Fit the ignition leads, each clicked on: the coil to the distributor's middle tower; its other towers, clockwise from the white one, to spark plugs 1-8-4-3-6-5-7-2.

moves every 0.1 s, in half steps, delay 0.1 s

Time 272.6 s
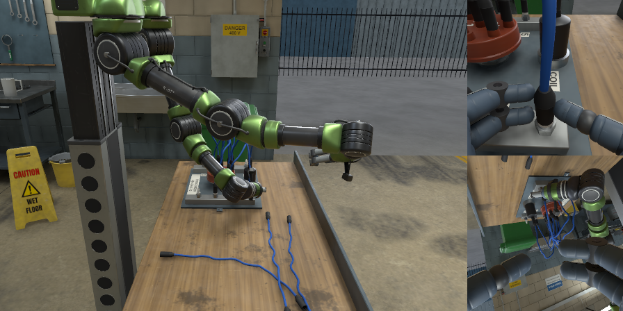C522 R571606505455554572411480459025t500479629i512520631m488520630e499569490 L521672589495540592600509501017t500516627i512482631m488483630e454608594

Lt500506502
Lt500502502
R499498503499502498500 L498496501
R509496499492506495500 L501482497
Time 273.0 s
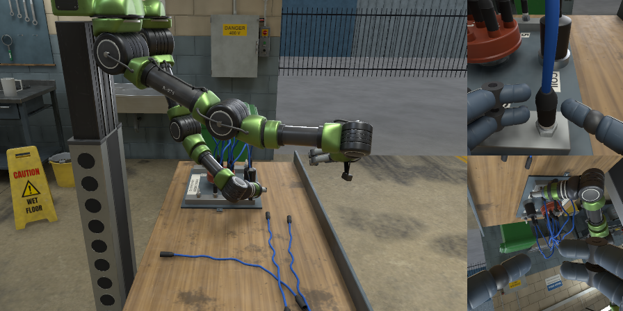C522 R571606505455554572411480459025t500479629i512520631m488520630e499569490 L521672589496539592600509501026t500523629i512479630m488479630e454608595

R522494498486510492500 L501464490
R541492493474518485500 L500438469
R559490492464526480500 L501414450500498500500
R577490487454534475500 L514388435496492500500
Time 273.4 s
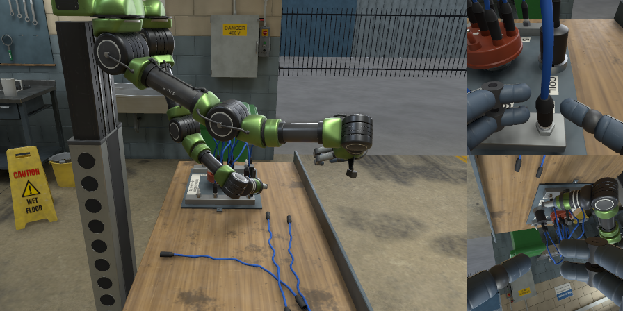C522 R577606504463563569407481468025t500479629i512520631m488520630e499570491 L521666586496540592600509501026t500522630i512479630m488479630e453609595

R590490486446538470500 L530372439489484502500
R595496486444540467500 L561368476479470504500
R588508490447540467500 L588374520470458505500
R558538499463528478500 L610388563467452507500
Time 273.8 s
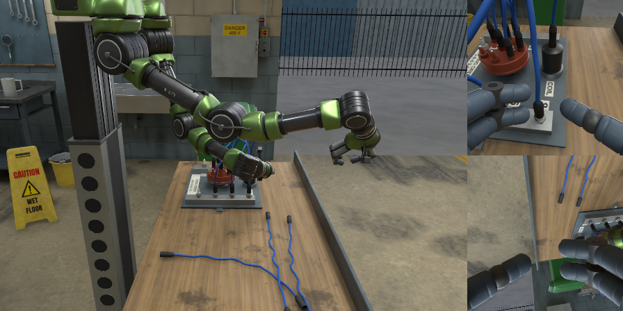C522 R593605500490585551401492494025t500479629i512520631m488520630e499573496 L528645577485547587599511511026t500522630i512479630m488479630e458604589

R529568508 L619404588468450508500
R505576508492504495500 L616418607471452511500
R497564507 L609428618474454511500
R496534505 L595430629473456510500
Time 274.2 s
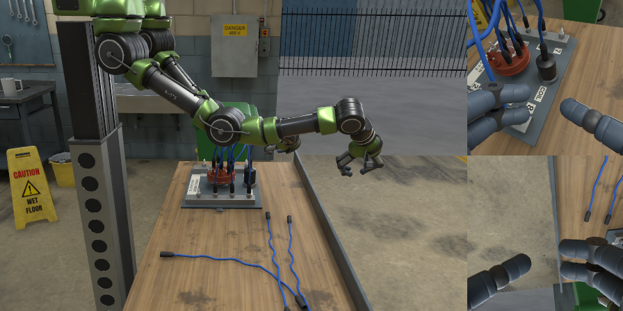C522 R599616501500591540400499503025t500479629i512520631m488520630e498577500 L548629591458560568591521537026t500522630i512479630m488479630e478592592

L581432641470460505500
R496500505 L566430650466464498500
L555430656464468492500
L543430659461470487500
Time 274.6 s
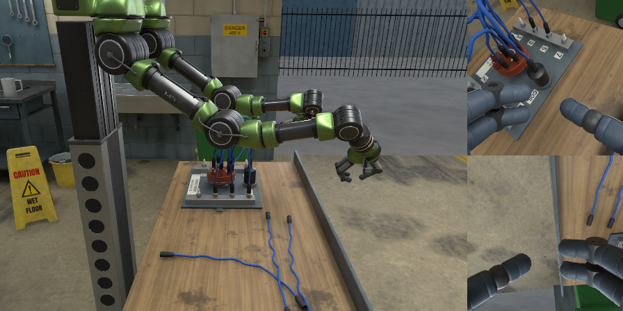C522 R599619501501592540400500503025t500479629i512520631m488520630e497579501 L562617615443569544579532553026t500522630i512479630m488479630e495580605

L538430658462472484500
L530436646464476485500
L526444628468480487500
L518454600475484490500
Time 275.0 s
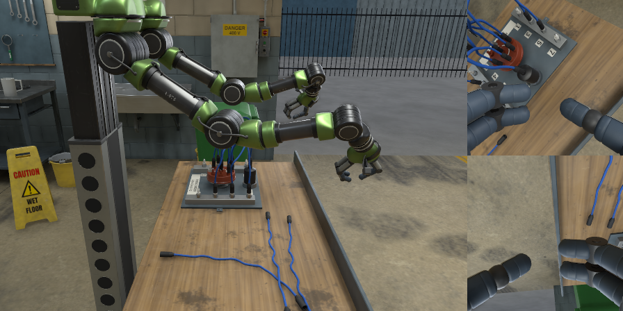C522 R599619501501592540400500503025t500479629i512520631m488520630e497579501 L569606640444581518573538557026t500522630i512479630m488479630e502576624

R496498500 L511466574481488493500
L505480542
L500490519496496498500
hold
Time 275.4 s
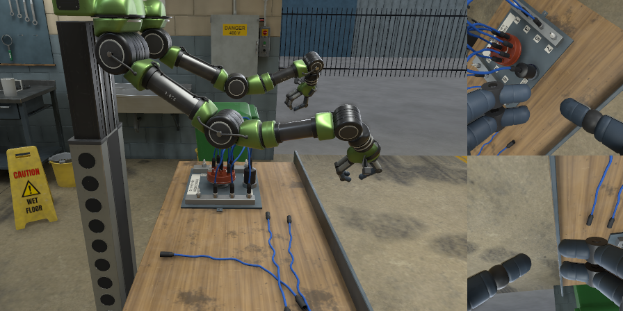C522 R599619501501592540400500503025t500479629i512520631m488520630e497579501 L571601652446584505571541558026t500522630i512479630m488479630e505571635

hold
L497498499500500500500
R497498502
hold
hold
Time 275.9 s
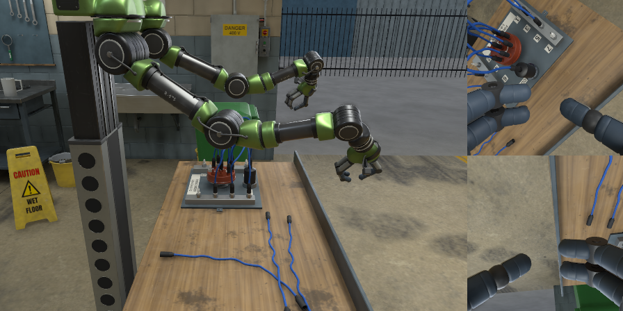C522 R599619501501592540400500503025t500479629i512520631m488520630e497579501 L571601652447584505570541558026t500522630i512479630m488479630e505571635

B495504500
B487511500
B478519499
L487496510 B470525499
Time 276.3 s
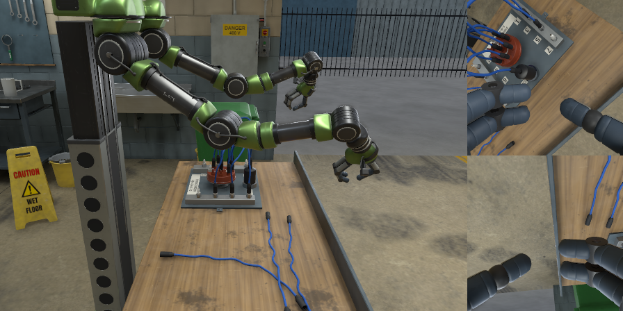C522 R597621503501591541400499503025t500479629i512520631m488520630e494580503 L569601654446584506570541558026t500522630i512479630m488479630e503571637

B462532500
B456537500
B452541499
B449543499
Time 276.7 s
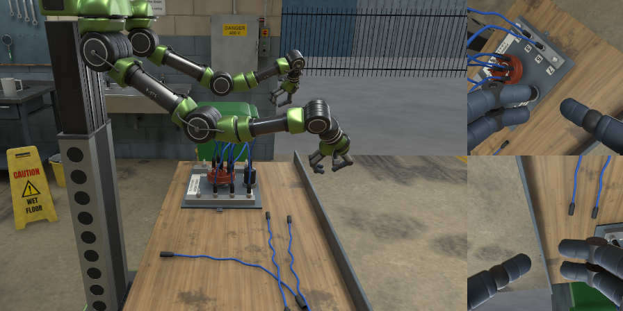C522 R579619518501592540400500503025t500479629i512520631m488520630e479580516 L552601669447584505570541558026t500522630i512479630m488479630e488572650

B448543500
B449542500
B452541499
B456538499
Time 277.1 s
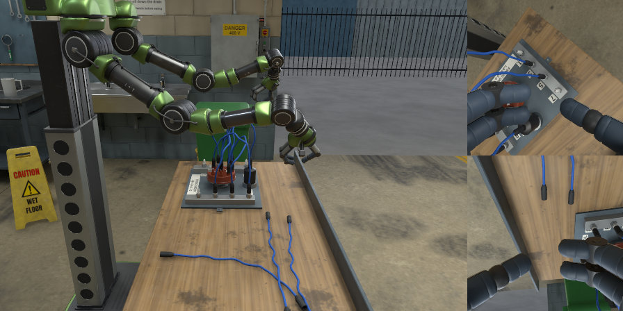C522 R557619536501592540400500504025t500479629i512520631m488520630e458579533 L530601687447584505570541558026t500522630i512479630m488479630e467571668

B461533499
B468526500
B477520500
B486512500
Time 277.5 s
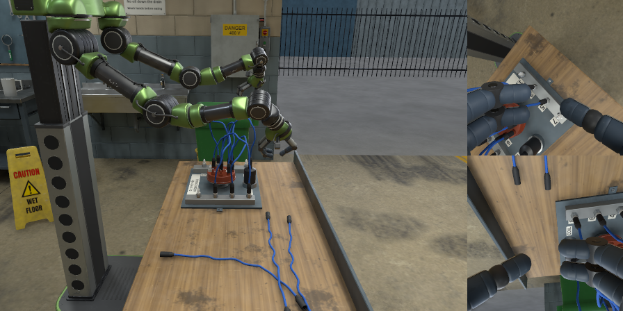C522 R542619549501592540400500504025t500479629i512520631m488520630e441579548 L515601701447585505571541558026t500522630i512479630m488479630e450570682

hold
hold
hold
hold
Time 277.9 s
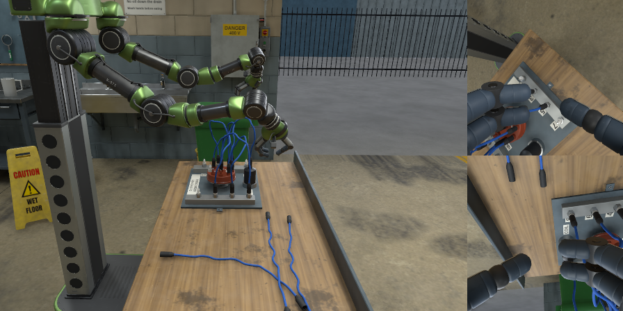C522 R540620550501592540400500504025t500479629i512520631m488520630e438579551 L514601702447584505571541558026t500522630i512479630m488479630e447570685

hold
hold
hold
hold
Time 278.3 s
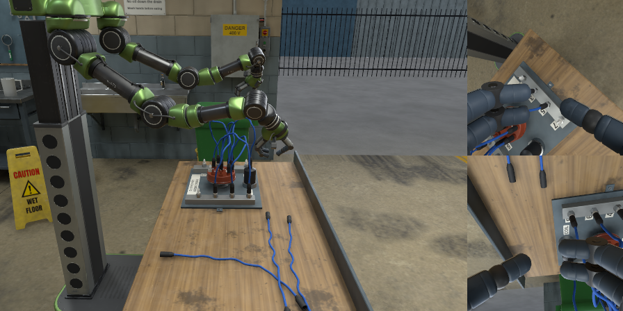C522 R540619550501592540400500504025t500479629i512520631m488520630e438580551 L513601702447584505571541558026t500522630i512479630m488479630e447571685

hold
hold
hold
hold
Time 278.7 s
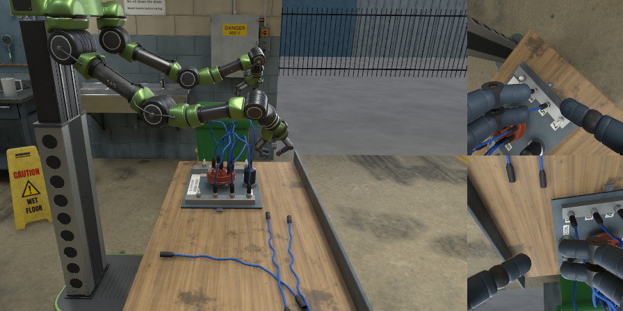C522 R540620550501592540400500504025t500479629i512520631m488520630e438579551 L513601702447584505571541558026t500522630i512479630m488479630e447571685

hold
R497500502 L496500500
R497508502e506502499 L496508500e504502500
R498518501e504512500 L497520499e504512500
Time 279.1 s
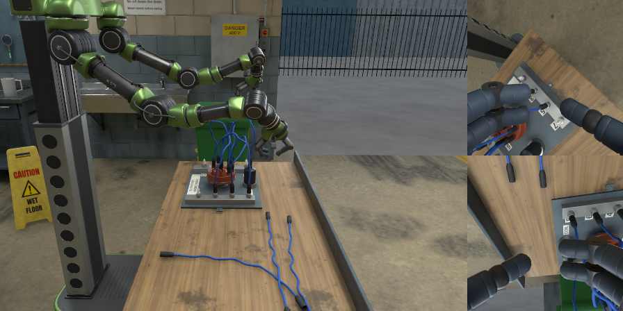C522 R540620550501592540400500504025t500479629i512520631m488520630e438579551 L513601702447584505571541558026t500522630i512479630m488479630e447571685

R497530499e504528500 L498532501e504526500
R497542499e504538500 L498542501e504536500
R496552500e504544500 L497552502e503544501
R497562502e503546501 L496562500e502548499
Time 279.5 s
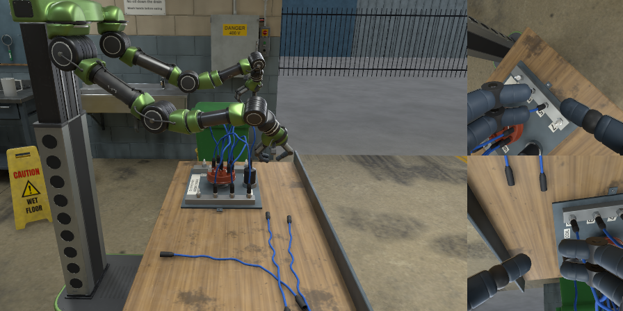C522 R540626550501592540400500504025t500479629i512520631m488520630e438584551 L513607702447584505571541558026t500522630i512479630m488479630e447576685

R497558502e504544500 L496558500e502546499
R497552502e504544500 L496554500e503544501
R497548502e504542500 L497548502e504542500
R496546500e504542500 L497546502e504542500
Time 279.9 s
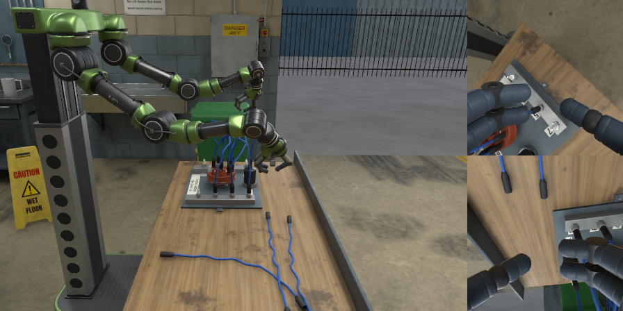C522 R540636550501592540400500504025t500479629i512520631m488520630e438593551 L513618702447584505571541558026t500522630i512479630m488479630e447585685

R497548499e504542500 L497548502e504542500
R497550499e506544499 L497550499e504544500
R498548501e506544499 L497550499e504546500
R497550502e504546500 L497552499e504546500
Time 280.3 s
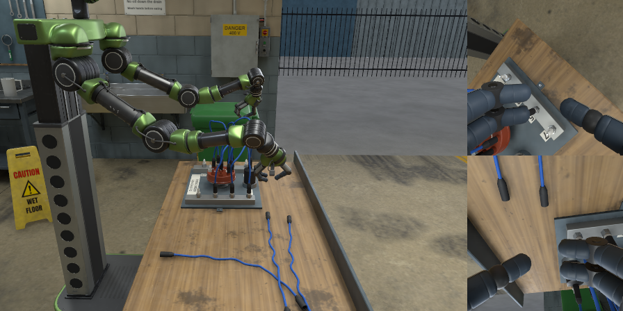C522 R540645550501592540400500504025t500479629i512520631m488520630e438602551 L513626702447584505571541558026t500522630i512479630m488479630e447594685

R497550502e504546500 L496552500e503546501
R496550500e504544500 L496550500e503544501
R497546499e504542500 L497548502e504542500
R497546499e504542500 L498548501e504542500
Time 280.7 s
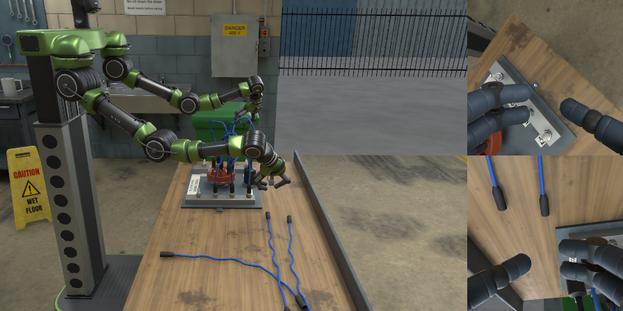C522 R540654550501592540400500504025t500479629i512520631m488520630e438611551 L513636702447584505571541558026t500522630i512479630m488479630e446603685

R498548501e504544500 L498550501e504544500
R497550502e504546500 L497550499e504546500
R497552502e504546500 L496552500e503546501
R497548502e504544500 L496548500e503544501
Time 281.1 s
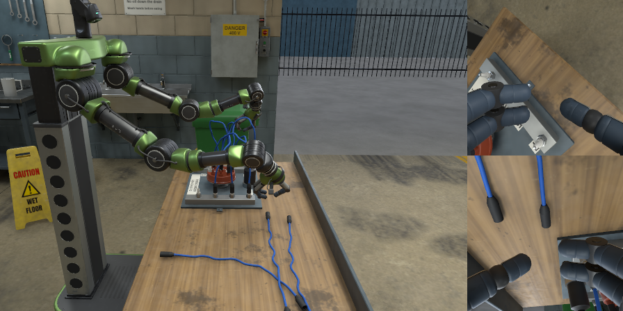C522 R540663550501592540400500504025t500479629i512520631m488520630e438620551 L513644702447584505571541558026t500522630i512479630m488479630e447612685

R497548502e504542500 L496548500e503544501
R498544501e504542500 L498546501e504542500
R497548499e504544500 L498548501e504544500
R497548499e504546500 L498548501e504544500
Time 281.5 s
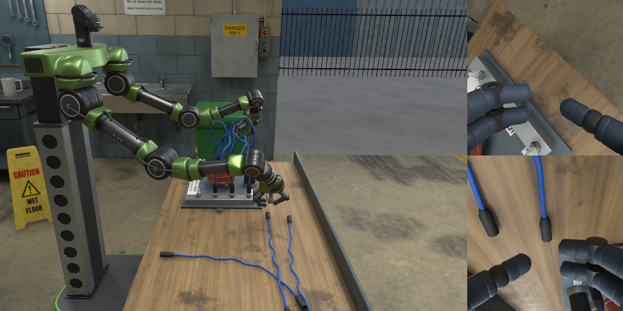C522 R540671551501592540400500504025t500479629i512520631m488520630e438629551 L513653702447584505571541558026t500522630i512479630m488479630e447620685

R497542499e504546500 L496542500e504544500
R497532502e504538500 L496532500e504536500
R497518502e504522500 L496520500e504522500
Re504506500 L498508501
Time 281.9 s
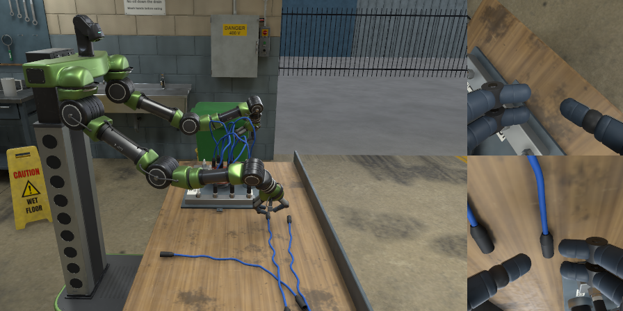C522 R540679550501592540400500504025t500479629i512520631m488520630e438638551 L513660702447584505571541558026t500522630i512479630m488479630e447629685

hold
hold
hold
R500512514t500497500i500503500m500503500
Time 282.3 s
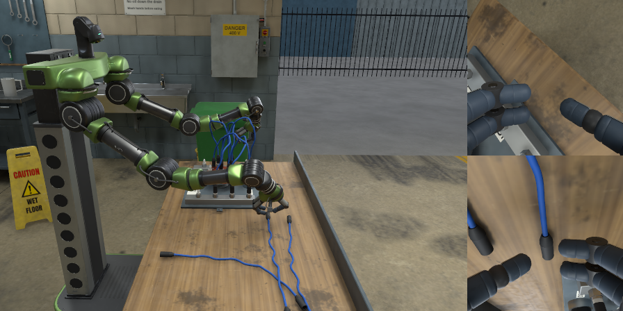C522 R540679550501592540400500504025t500479629i512520631m488520630e438639551 L513661702447584505571541558026t500522630i512479630m488479630e447630685

R501522528497500499500
R500532538m500502500
R502534537
R500536531
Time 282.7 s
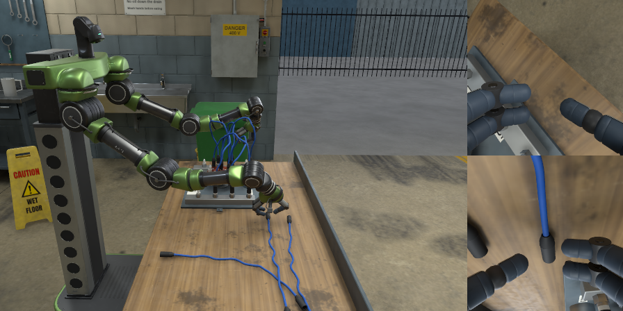C522 R540683555501592539400500504030t500476630i512523631m488523631e438640553 L513661702447584505571541558026t500522630i512479630m488479630e447630685

R499534524
R497532518
R497528514
R498518508
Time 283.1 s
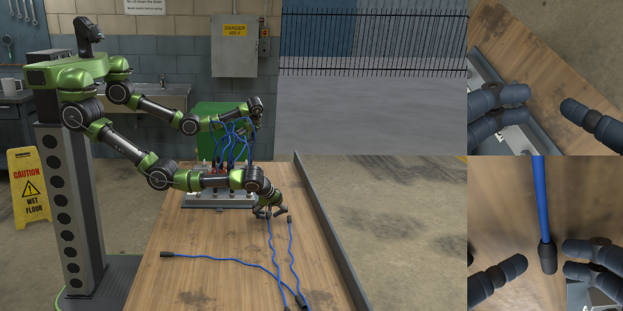C522 R541689559501592539400500504030t500476630i512523631m488523631e437642555 L513661702447584505571541558026t500522630i512479630m488479630e447630685

hold
hold
hold
Rt500504500i500497501m500496500
Rt500505500i500496501m500495500
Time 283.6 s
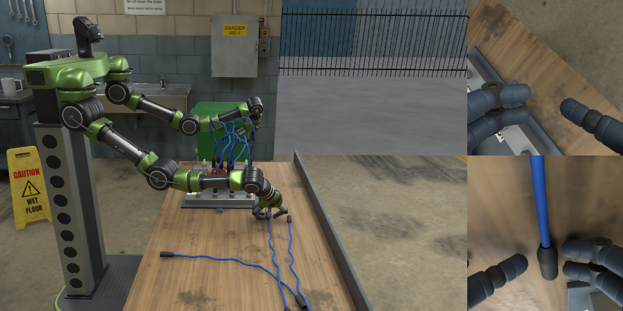C522 R541691559501592539400500504030t500476630i512523629m488523631e437642556 L513661702447584505571541558026t500522630i512479630m488479630e447630685

Rt500505500m500495500
Rt500505500i500496501m500495500
Rt500505500i500496501m500495500
Rt500505500m500495500
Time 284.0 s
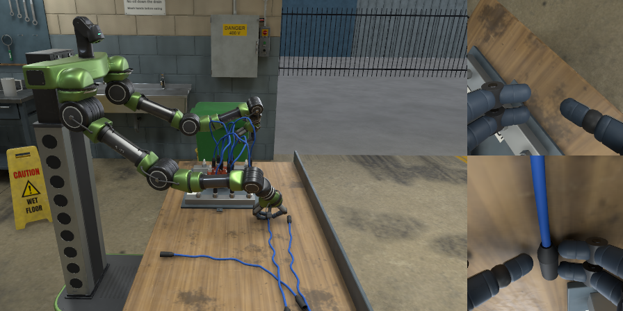C522 R541691559501592539400500504020t500481629i512519629m488518631e437642556 L513661702447584505571541558026t500522630i512479630m488479630e447630685

Rt500505500i500497501m500495500
Rt500500499i500497502m500499500
Rt500504497i500498500m500496498
Rt500513491i500492497m500490494
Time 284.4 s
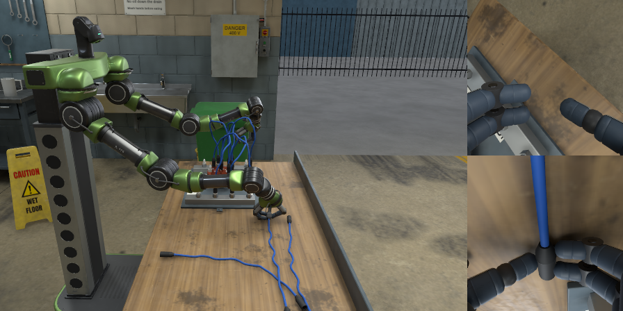C522 R541691559501592539400500504014t500485630i512517630m488514631e437642556 L513661702447584505571541558026t500522630i512479630m488479630e447630685

Rt500521484i500486492m500484490
Rt500521483i500484491m500482488
Rt500519486i500483491m500481488
Rt500517490
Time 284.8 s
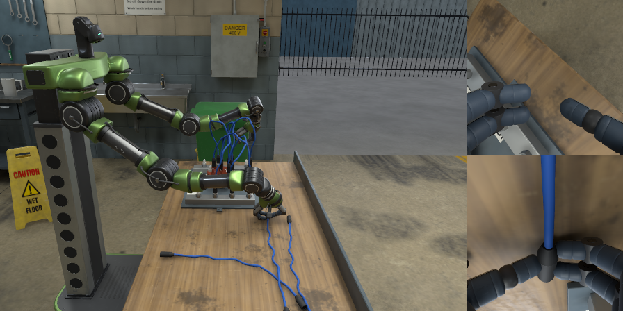C522 R541691559501592539400500504009t500489625i512517629m488514631e437642556 L513661702447584505571541558026t500522630i512479630m488479630e447630685

hold
Ri500482490m500480487
R496498500
R496484500
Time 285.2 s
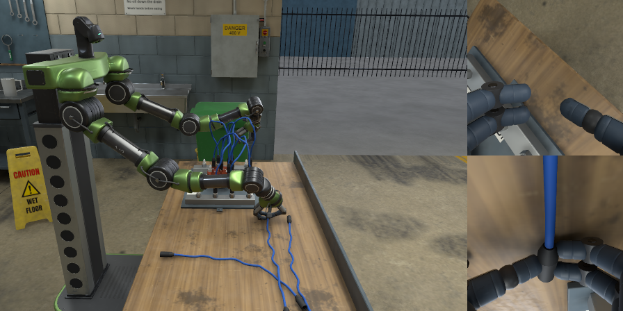C522 R541691559501592539400500504009t500489626i512517629m488514631e437642556 L513661702447584505571541558026t500522630i512479630m488479630e447630685

R496462500500498500500
R496434500500498496500t500513493i500484491m500482488
R489414502497494492500t500510496i500486492m500485490 L496498500
R473420505497488483500
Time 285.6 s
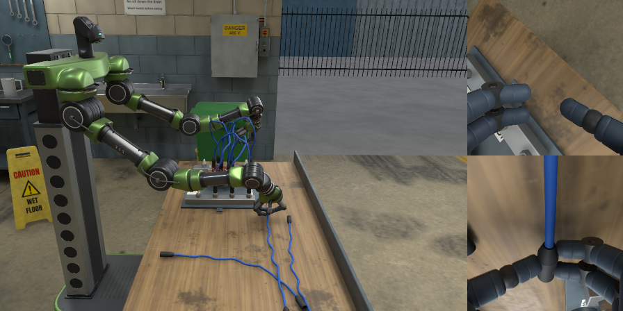C522 R540684559502592539400501503009t500489626i512517630m488514631e437642556 L513661702447584505571541558026t500522630i512479630m488479630e447630685

R454434510496480474500
R434450515495474465500t500512494m500484490
R419454518492472460500t500515492i500484491m500482488
R404456520490470457500t500516490i500483489m500481486
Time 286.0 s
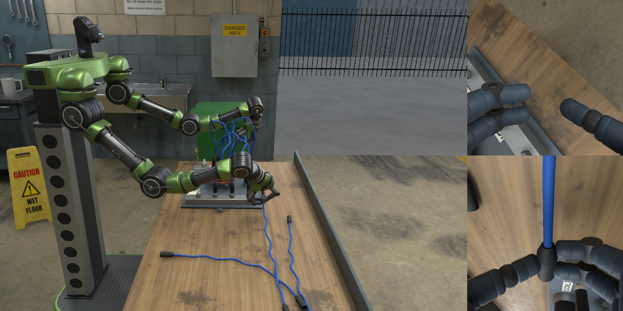C522 R533673561513592537402517491010t500488627i512516630m488514631e430651556 L513661702447584505571541558026t500522630i512479630m488479630e447630685

R390454520490468454500t500517489i500482488m500480485
R373452516491466451500
R361450511492464449500t500517490
R349448507491462444500
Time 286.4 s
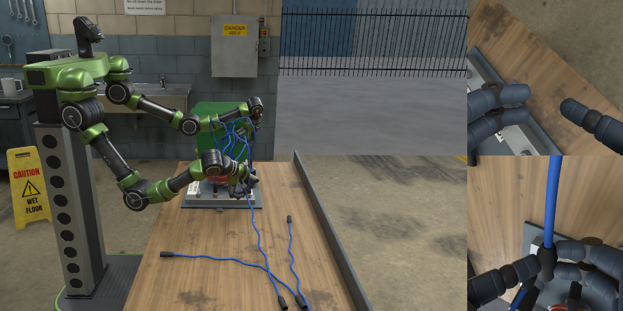C522 R514665564532588535414542472010t500489627i512516629m488514631e412666558 L513661702447584505571541558026t500522630i512479630m488479630e447630685

R348444506492462439500
R355446513495460435500
R370448527498458433500
R395456547501456433500
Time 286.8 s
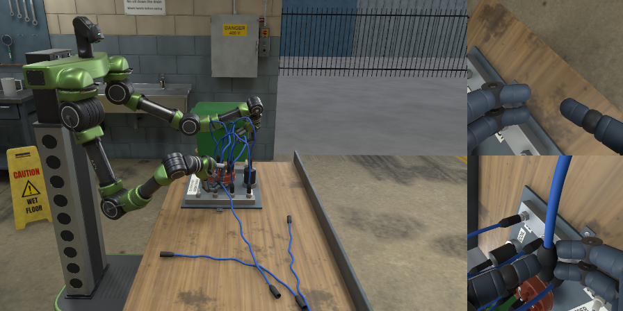C522 R490655566553574541443567453010t500489627i512516629m488514631e389677560 L513661702447584505571541558026t500522630i512479630m488479630e447630685

R417462564501456433500t500516491
R437468577505458433500
R451470585509460431500
R463472592513462430500
